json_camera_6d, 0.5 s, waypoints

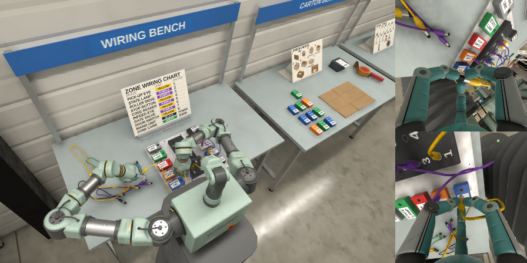R -87 230 1370, -9 63 77, -20 75 -63, 8, tips 0 -11 146, 10 7 146, -11 7 146. L -294 228 1313, 46 26 85, -12 -93 34, 13, tips 0 16 131, 10 -6 130, -13 -7 131. Base. Camera 1332, 9 -63 -77
{"right": {"position": [-0.087, 0.230, 1.370], "rotation": [0.977, 0.206, -0.059, -0.197, 0.749, -0.633], "gripper": 0.008, "thumb": [0.000, -0.011, 0.146], "index": [0.010, 0.007, 0.146], "middle": [-0.011, 0.007, 0.146]}, "left": {"position": [-0.294, 0.228, 1.313], "rotation": [-0.880, 0.261, 0.398, -0.120, -0.931, 0.345], "gripper": 0.013, "thumb": [0.000, 0.016, 0.131], "index": [0.010, -0.006, 0.130], "middle": [-0.013, -0.007, 0.131]}, "base": [0.000, 0.000, 0.000]}

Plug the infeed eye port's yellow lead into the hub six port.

{"right": {"position": [-0.087, 0.241, 1.382], "rotation": [0.977, 0.206, -0.061, -0.197, 0.749, -0.632], "gripper": 0.000, "thumb": [0.000, 0.006, 0.137], "index": [-0.008, -0.005, 0.133], "middle": [0.009, -0.005, 0.132]}, "left": {"position": [-0.292, 0.225, 1.314], "rotation": [-0.875, 0.256, 0.411, -0.119, -0.936, 0.331], "gripper": 0.000, "thumb": [0.000, 0.007, 0.125], "index": [0.005, -0.003, 0.127], "middle": [-0.003, 0.004, 0.121]}, "base": [0.000, 0.000, 0.000]}
